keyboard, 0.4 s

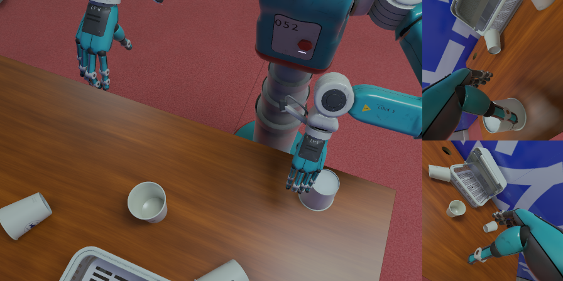R -162 397 323, 0 100 0, -38 0 -92, 63, tips 10 -8 81, 14 69 82, 3 70 83, -8 70 80, -19 69 68. L 130 601 232, 0 100 0, 38 0 92, 63, tips 10 8 81, 14 -69 82, 3 -70 83, -8 -70 80, -19 -69 68. Camera 1459, -4 90 44, 100 5 0

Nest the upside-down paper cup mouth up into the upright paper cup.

R> d1 L> d46 f19 s13
